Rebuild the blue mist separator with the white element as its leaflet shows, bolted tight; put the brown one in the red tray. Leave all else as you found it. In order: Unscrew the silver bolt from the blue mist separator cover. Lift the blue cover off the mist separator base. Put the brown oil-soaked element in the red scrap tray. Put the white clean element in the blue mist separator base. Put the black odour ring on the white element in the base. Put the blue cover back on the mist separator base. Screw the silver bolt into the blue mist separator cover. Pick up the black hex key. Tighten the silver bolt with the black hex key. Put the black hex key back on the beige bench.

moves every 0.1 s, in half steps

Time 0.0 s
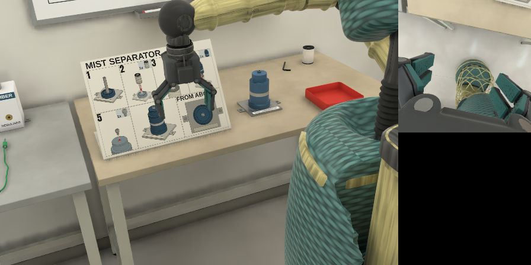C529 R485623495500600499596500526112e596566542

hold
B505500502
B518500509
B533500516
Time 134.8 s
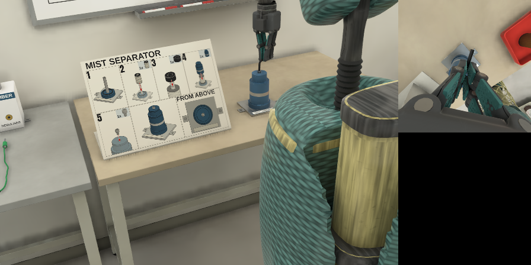C529 R549631611499600494579497439005e663572574

R509506490500530498500
R509506490500532498500
R507506489500532498500
R507506489500530500500
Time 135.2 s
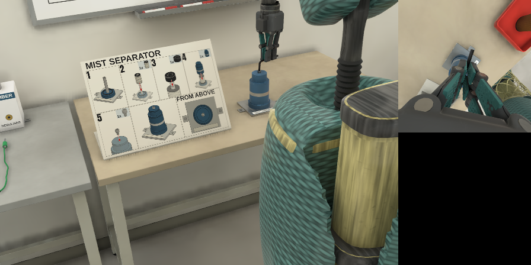C529 R550631609498600495563497422005e665570572

R507506489500530500500
R505506489500530498500
R503504486500530498500
R503498486498532500500
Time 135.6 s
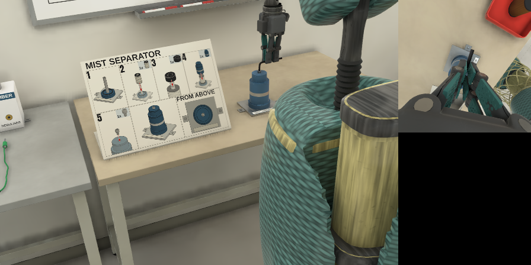C529 R552632607497600496544497410005e667568570

R503498486498532500500
R503500486498532501500
R504500484497534503500
R504500482497536503500
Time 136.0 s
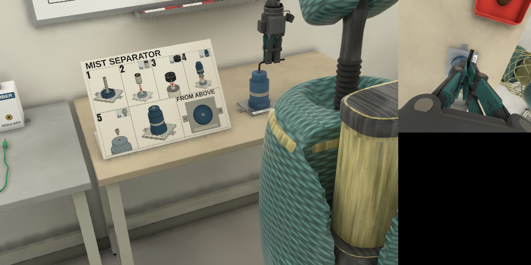C529 R553631605497600497524498403005e668565567

R502500482497536503500
R502500482497534503500
R500500482497534503500
R501500480497534503500
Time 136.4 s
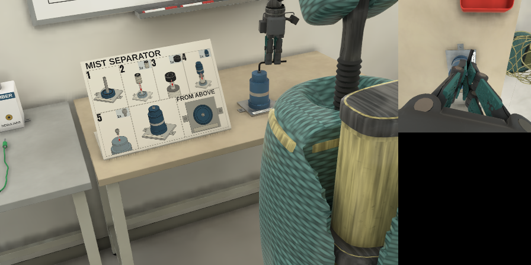C529 R553631602497600498502498400005e669563565

R500500484497524503500
hold
hold
R499500487497520503500
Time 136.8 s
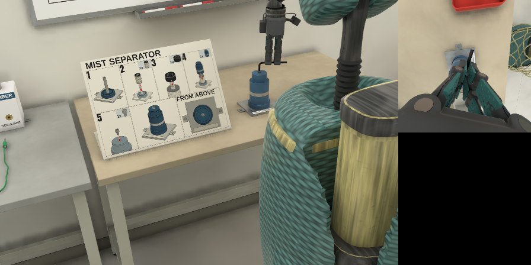C529 R553631601496600498494498400005e669562564

R496500481497534503500
R495500478499542504500
R493500478499542504500
R491500477497542503500
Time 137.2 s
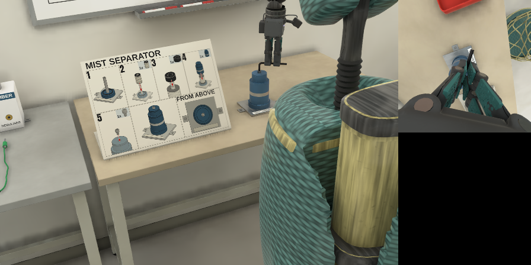C529 R552631599496600500470499404005e668558562

R491500477497542505500
R489500477499542506500
R487500476499542504500
R485500476499544504500
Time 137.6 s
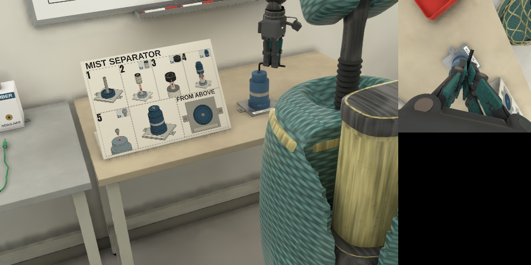C529 R551631596496600501447499415005e667554559

R483500475497544505500
R481500477499544506500
R479500476499544506500
R476500478499544506500
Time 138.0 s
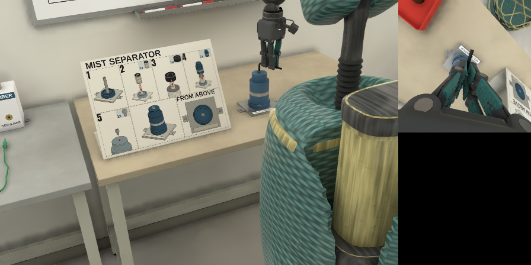C529 R549631594497600502426499433005e664549556

R476500480499542506500
R474500479499542506500
R472500481499544506500
R469500482501544504500
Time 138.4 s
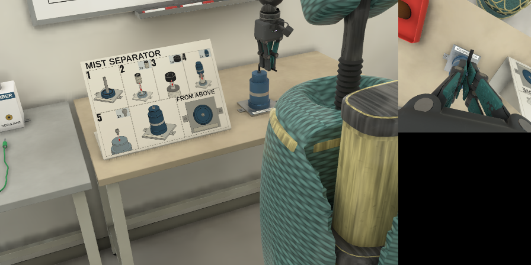C529 R547631592497600503411499454005e659544553

R469500484501542504500
R473500485501530506500
R478500489
R480500489
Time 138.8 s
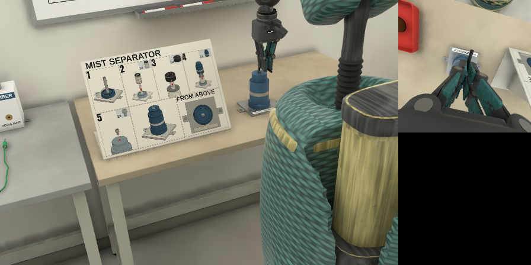C529 R545632592498600504405500469005e656541552

hold
R478500489501510506500
R476500490501520506500
R471500491501532506500
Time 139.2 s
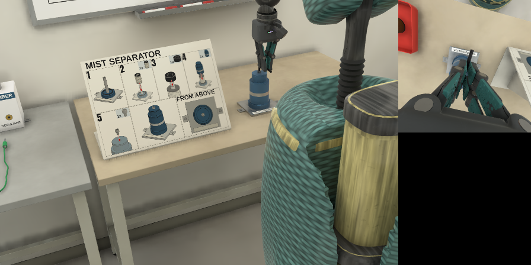C529 R545632591498600504404499472005e655540551

R467500492501540504500
R465500494501540504500
R468500495501530506500
hold
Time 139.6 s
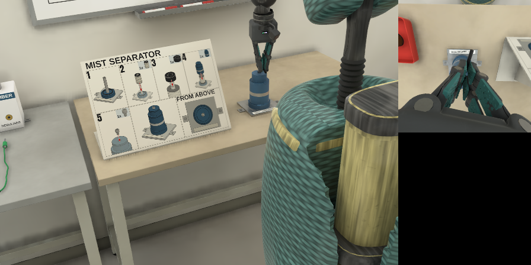C529 R543632591499600505400500491005e650536549

hold
hold
R488500497501498506500
R497502497501488504500
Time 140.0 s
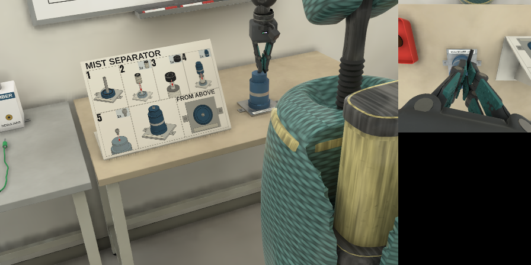C529 R543632591498600505400499491005e651537549

R502502499501482504500
R508502500499478504500
hold
R502502500
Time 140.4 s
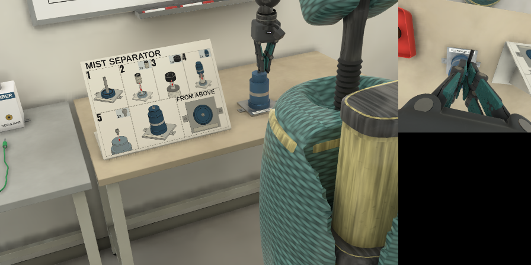C529 R544632591496600505402497479005e656540551

hold
R502502499
R502500499
R500498500
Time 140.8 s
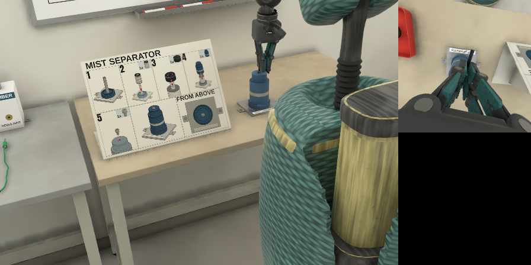C529 R545632591495600505402497479005e657540551

R500494500
R498490500
R499484498
R500478498
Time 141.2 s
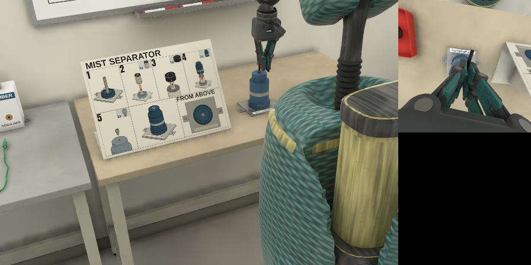C529 R544630591496600504402497479005e656540550

R500474500502498500500
R503478505500494498500
R507486514499488496500
R518490535497470493500
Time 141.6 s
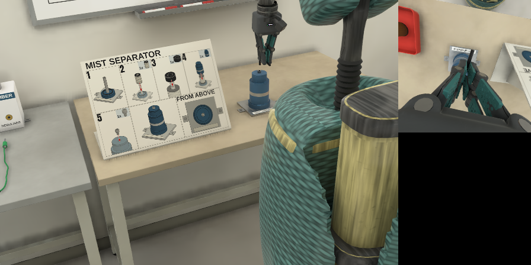C529 R545625592497600504403498475005e657540550

R530494554498452489500
R541500571495436486500
R546508583494424484500
R549518586492420484500
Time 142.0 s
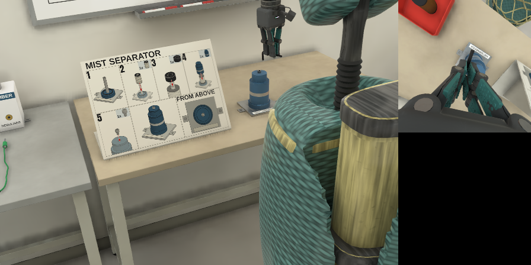C529 R553625607504600501424504435005e660549558

R549524586490420483500
R548530585488420483500
R546538583487420485500
R547542581483420486500
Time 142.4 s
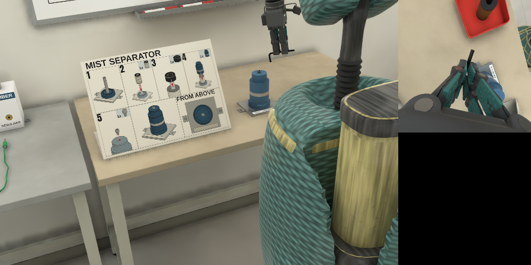C529 R564631625516599497474501403005e659560568

R547544581481420485500
R544544582479420487500
R544544582476420488500
R545544581474420490500
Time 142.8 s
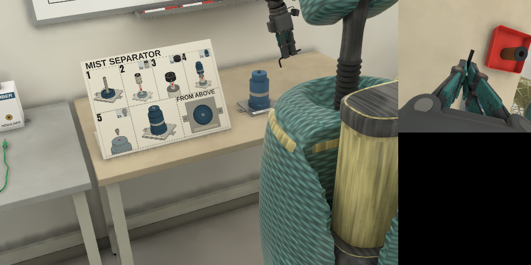C529 R574641643527596493532485406005e655570576

R547544581472420489500
R545544581470422489500
R545542581469424491500
R539544577471432493500
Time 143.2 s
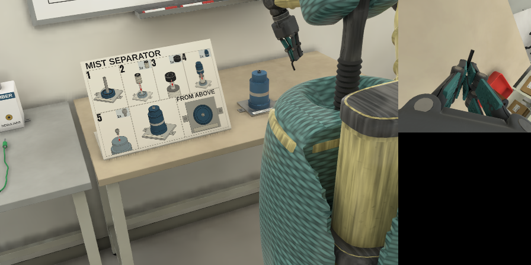C529 R584650660537592490575463445005e649581584

R532544571473442494500
R517546559481460493500
R503546546491476496500
R495540530497488497500
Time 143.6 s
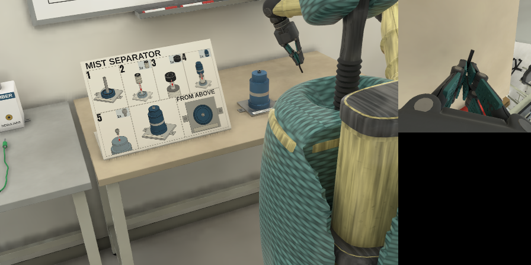C529 R588660673544589488586455476005e640589589

R494530517
R494520509502498500500
R495510503
hold
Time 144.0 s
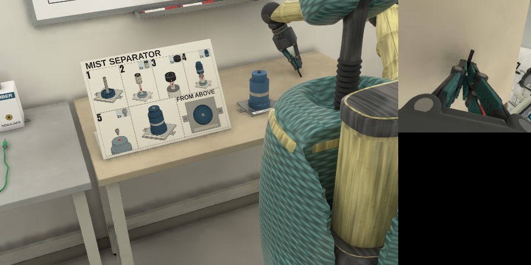C529 R588665676544589489586454479005e638592591

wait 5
R499498498
hold
hold
hold
R496500501502500509500
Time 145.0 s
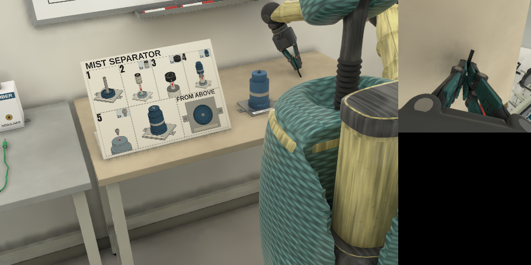C529 R588665676544589489586454478005e638592591

R493502503504500517500
R493504503505500522500
R494508501505500522500
R491512502507502522500
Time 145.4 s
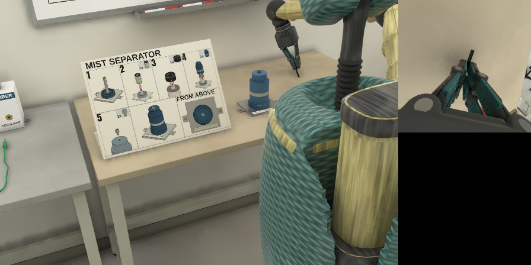C529 R586665676532594491592467478005e644593590

R493516503507502522500
R496518501507500522500
R496520501507500522500
R498520500508500520500
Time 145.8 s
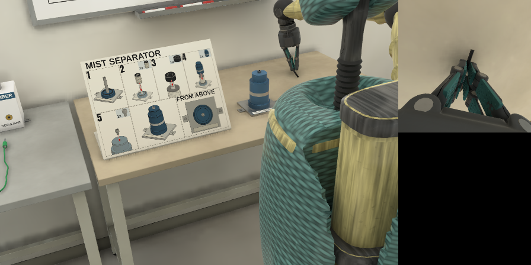C529 R585667677517598495596482476006e652595588

R500520500507500520500
R502518499507500522500
R502512500507500522500
R499506506
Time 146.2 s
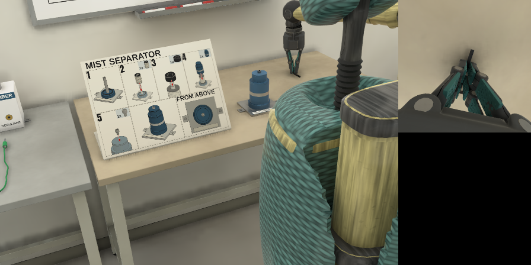C529 R585670677502600499597498476005e662598586

R492504517
R486502534
R480500549
R479500553
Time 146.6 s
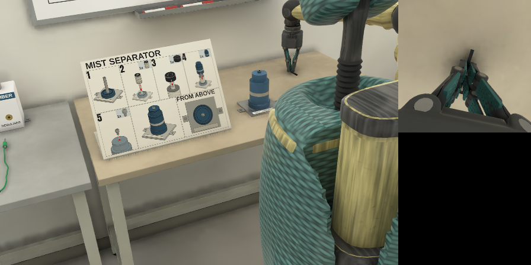C529 R582670683500600499597500476005e656600589

R480502549
R486504534
R491506520
R496506509
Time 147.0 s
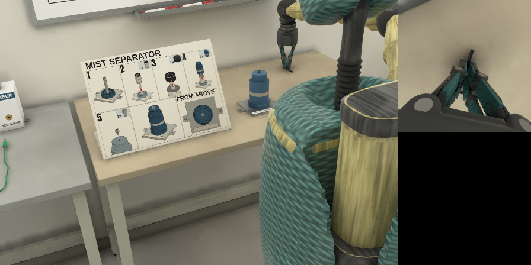C529 R579670691500600499597499476005e647602592

hold
hold
hold
R500500500500500500500
